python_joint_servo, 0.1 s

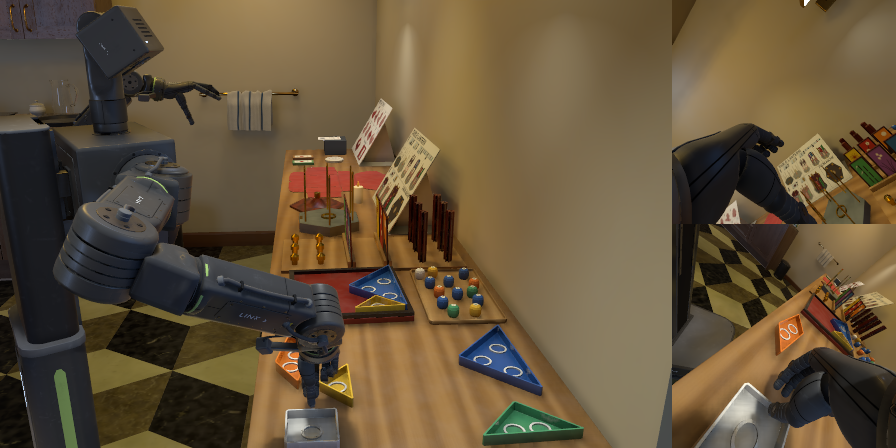R joints 81 123 -110 119 117 -53 -83, 213 -444 45, -3 -7 -100, 50 86 -8, 14, tips 12 26 105, 20 53 105, 5 52 105, -8 34 56, -18 32 50. L joints 141 114 -98 119 106 -57 -11, 396 430 398, 61 -22 -76, -72 26 -65, 81, tips 13 10 103, 18 -89 104, 3 -90 105, -11 -90 102, -24 -88 86. Torso joints 690. Base. Camera -204 -1169 606, 51 80 -31, 84 -54 0
right.servo_j([1.407, 2.152, -1.920, 2.083, 2.042, -0.921, -1.440])
right.gripper.move(0.014)
right.move_thumb(0.012, 0.026, 0.105)
right.move_index(0.020, 0.053, 0.105)
right.move_middle(0.005, 0.052, 0.105)
right.move_ring(-0.008, 0.034, 0.056)
right.move_little(-0.018, 0.032, 0.050)
left.servo_j([2.462, 1.993, -1.718, 2.077, 1.855, -1.003, -0.193])
left.gripper.move(0.081)
left.move_thumb(0.013, 0.010, 0.103)
left.move_index(0.018, -0.089, 0.104)
left.move_middle(0.003, -0.090, 0.105)
left.move_ring(-0.011, -0.090, 0.102)
left.move_little(-0.024, -0.088, 0.086)
torso.move(0.690)
base.move(0.000, 0.000, 0.000)

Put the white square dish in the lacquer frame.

right.servo_j([1.407, 2.147, -1.929, 2.080, 2.040, -0.914, -1.444])
right.move_thumb(0.012, 0.025, 0.105)
right.move_index(0.020, 0.052, 0.106)
right.move_middle(0.005, 0.053, 0.105)
base.move(0.000, 0.000, 0.001)
